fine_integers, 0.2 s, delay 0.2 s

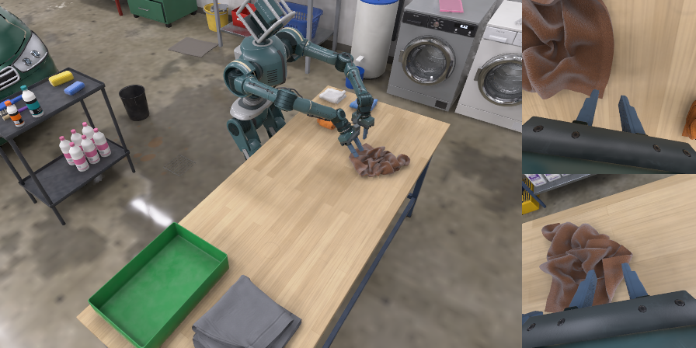R 641 -68 101, 64 0 -77, -3 -100 -1, 43. L 582 94 72, 6 -1 -100, -96 26 -7, 34. Base. Camera 1149 -1467 1350, -45 56 -69, 80 59 -4
64127,-6839,10101,-29518,451,-10579,4319,58247,9367,7203,-18870,24538,-735,3449,0,0,0

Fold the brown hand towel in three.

64637,-6552,9596,-29445,-23,-10804,4319,58379,9217,6798,-18412,24806,-829,3449,-10,21,0
